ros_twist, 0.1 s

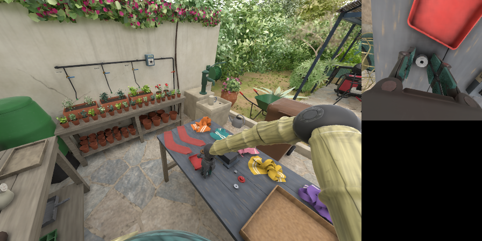R 626 225 22, 0 0 -100, 95 -31 0, 40. Base. Camera 120 55 810, 65 51 -56, 62 -78 0

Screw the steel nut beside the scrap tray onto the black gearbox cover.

twist: {linear: {x: 0.000, y: -0.001, z: -0.006}, angular: {x: 0.00, y: 0.00, z: 0.00}}
gripper: {position: 0.020}
cmd_vel: {linear: {x: 0.000, y: 0.000}, angular: {z: 0.00}}
